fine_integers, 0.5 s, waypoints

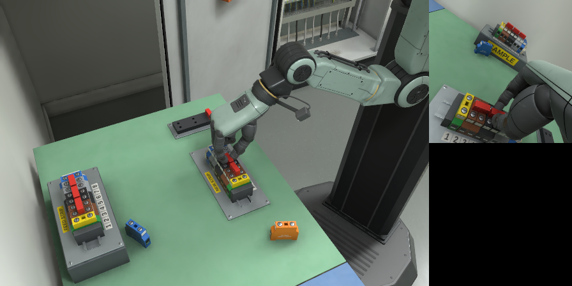R 479 -195 80, 9 -3 -100, 86 -50 10, 0, tips 17 45 147, 23 68 149, 8 54 76, -13 51 67. Base. Camera 975 227 794, -51 -48 -72, -69 73 0
47861,-19501,7988,26573,15284,950,0,1732,4466,14700,2279,6795,14922,800,5384,7635,-1346,5143,6738,0,0,0

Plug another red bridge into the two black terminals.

47854,-19522,8472,26609,15418,840,0,2183,6853,13781,2617,4475,13875,798,5384,7622,-1341,5060,6791,-8,0,0
